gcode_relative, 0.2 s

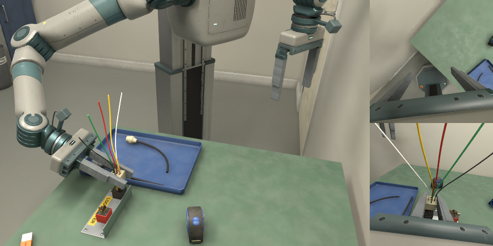R 342 -537 91, 74 55 -38, 60 -80 0, 30. L 439 -48 231, 0 0 -100, 0 -100 0, 128. Camera 903 -774 618, -68 51 -53, 60 80 0

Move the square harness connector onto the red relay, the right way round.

T1 G91 G1 X12.0 Y-16.1 Z10.8 A0.0 B0.0 C0.0 S0.0
T2 G91 G1 X0.8 Y-1.1 Z-0.3
